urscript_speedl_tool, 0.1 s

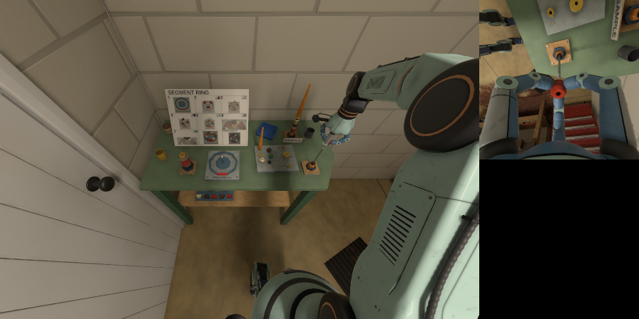R 369 511 447, 0 100 0, 68 0 73, 20, tips 0 -18 132, 15 8 132, -16 9 131. Base. Camera 713, 0 82 58, 100 0 0

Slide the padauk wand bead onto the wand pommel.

speedl(in_tool([0.009, 0.000, 0.049, -0.03, 0.03, 0.00]), a=5)
rq_move(247)
set_thumb([0.000, 0.000, 0.000])
set_index([0.000, 0.000, 0.000])
set_middle([0.000, 0.000, 0.000])
set_base([0.000, 0.000, 0.00])
